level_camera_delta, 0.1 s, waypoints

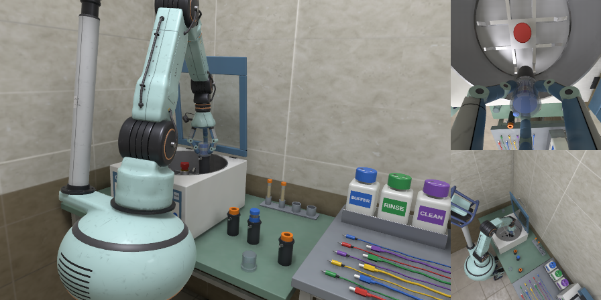R -71 303 1213, 5 100 -1, 90 -4 43, 36, tips 0 -26 146, 21 13 146, -24 13 146. Base. Camera 1296, 1 24 97, 100 -4 0

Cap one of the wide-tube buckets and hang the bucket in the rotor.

R498514501501500501486t500526487i468481478m532482480 B500500500
